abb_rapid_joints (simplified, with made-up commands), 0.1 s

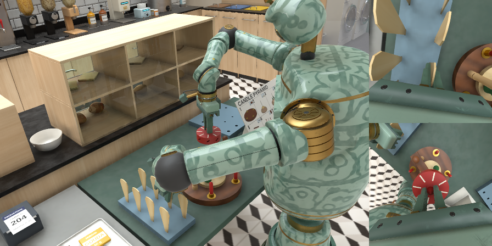R joints 109 31 -104 123 -112 93 -151, 362 -97 267, 1 0 -100, 54 -84 0, 17. L joints 85 25 -114 96 81 -63 70, 477 84 71, 22 -12 -97, -49 -87 0, 2. Torso joints 371. Base. Camera 129 901 853, 27 -84 -48, -96 -27 -7
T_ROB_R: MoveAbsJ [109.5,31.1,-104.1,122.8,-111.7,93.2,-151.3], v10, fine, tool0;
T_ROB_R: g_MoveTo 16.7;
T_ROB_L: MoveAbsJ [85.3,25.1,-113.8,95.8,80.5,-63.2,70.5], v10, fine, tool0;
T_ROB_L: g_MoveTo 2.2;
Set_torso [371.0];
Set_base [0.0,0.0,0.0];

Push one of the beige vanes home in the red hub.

T_ROB_R: g_MoveTo 0.0;
T_ROB_L: MoveAbsJ [86.2,25.3,-113.6,96.7,81.4,-63.9,70.8], v40, fine, tool0;
T_ROB_L: g_MoveTo 0.0;
Set_base [0.0,0.1,0.0];
